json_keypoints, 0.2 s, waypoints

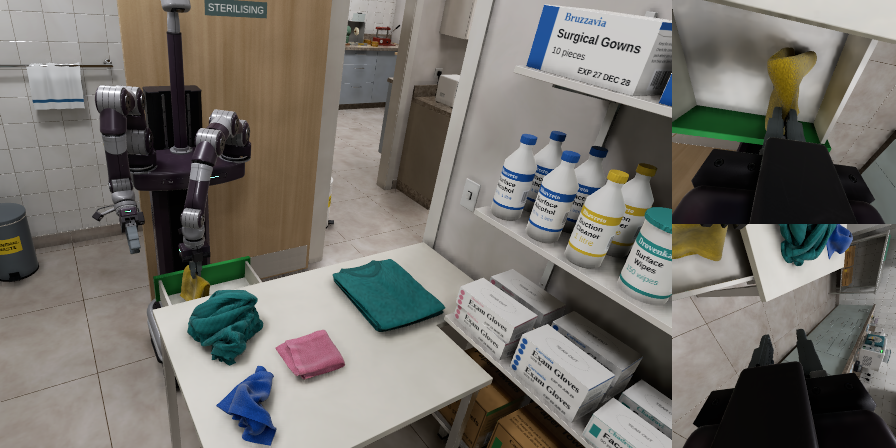R 439 -284 966, 76 0 -65, 65 -1 76, 36. L 452 -99 822, -1 0 -100, 0 -100 0, 8. Base. Camera 1806 -444 1815, -73 49 -48, 51 86 10
{"right": {"points": [348.2, -283.3, 1043.5, 421.4, -283.6, 944.4, 457.5, -284.0, 986.7]}, "left": {"points": [452.9, -99.4, 942.4, 451.9, -113.2, 822.4, 452.1, -85.2, 822.4]}, "base": [0.0, 0.0, 0.000]}

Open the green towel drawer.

{"right": {"points": [348.3, -283.2, 1043.4, 421.5, -283.7, 944.3, 457.6, -284.0, 986.6]}, "left": {"points": [452.6, -77.3, 924.4, 451.9, -89.7, 804.4, 451.9, -64.6, 804.5]}}
